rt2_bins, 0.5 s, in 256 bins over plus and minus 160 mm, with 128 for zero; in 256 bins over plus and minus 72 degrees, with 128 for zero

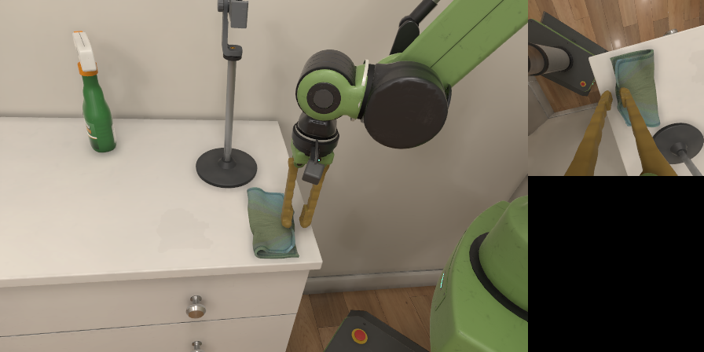R 415 162 23, 0 1 -100, 74 67 0, 15. Camera 221 599 491, 41 -66 -63, -80 -60 10

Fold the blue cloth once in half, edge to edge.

0 113 113 135 128 128 128 165
